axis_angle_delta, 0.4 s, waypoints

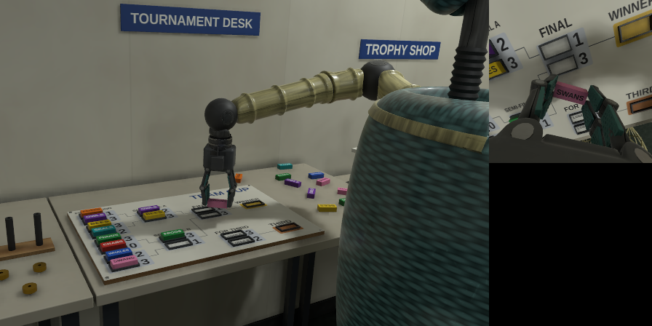R 674 -33 71, 0 0 -100, -73 -68 0, 55. Base. Camera -266 729 545, 71 -64 -29, -66 -75 5

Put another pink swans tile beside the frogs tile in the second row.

position: -3.9 11.5 -0.5; rotation: 0.01 -0.01 1.00 25.0; gripper: 4.4
base: 0.0 0.0 0.1
